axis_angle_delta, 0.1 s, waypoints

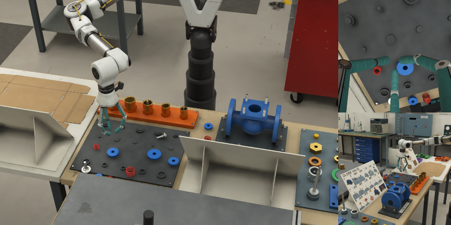R 614 -241 82, 2 1 -100, 77 64 2, 20, tips 0 -17 200, 14 8 199, -14 8 199. Base. Camera 2012 364 1445, -74 -19 -65, -24 97 -2

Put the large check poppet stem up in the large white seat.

position: 9.8 -3.8 -0.7; rotation: 0.73 -0.68 -0.01 2.2; gripper: 2.1; thumb: 0.0 0.0 0.0; index: 0.0 0.0 0.1; middle: 0.0 0.0 0.0
base: 0.0 0.0 0.0
